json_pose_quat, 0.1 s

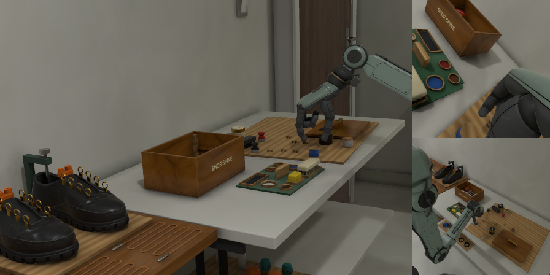R 516 52 73, 0 0 -100, 95 31 0, 24, tips 19 27 149, 19 86 150, 8 52 89, -14 49 80. Base. Camera 85 1625 481, 44 -87 -24, -90 -44 -5
{"arm": {"position": [0.516, 0.052, 0.073], "rotation": [0.000, 0.587, 0.810, 0.000], "gripper": 0.024, "thumb": [0.019, 0.027, 0.149], "index": [0.019, 0.086, 0.150], "middle": [0.008, 0.052, 0.089], "ring": [-0.014, 0.049, 0.080]}, "base": [0.000, 0.000, 0.000]}

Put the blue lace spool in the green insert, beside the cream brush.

{"arm": {"position": [0.516, 0.052, 0.070], "rotation": [0.000, 0.587, 0.810, -0.001], "gripper": 0.025, "thumb": [0.019, 0.025, 0.149], "index": [0.019, 0.087, 0.150], "middle": [0.008, 0.053, 0.089]}}
